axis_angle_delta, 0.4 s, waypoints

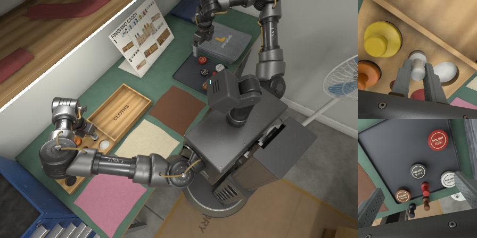R 509 -277 195, 0 0 -100, 10 -100 0, 110. L 557 468 62, 0 -1 -100, -84 -54 1, 20. Base. Camera -45 349 958, 36 -27 -89, -66 -75 -4

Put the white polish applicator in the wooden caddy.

right position: 0.0 0.0 0.0
left position: 0.0 0.0 -0.9; rotation: -0.64 0.57 -0.52 0.1; gripper: 1.6
base: 0.0 0.0 0.0
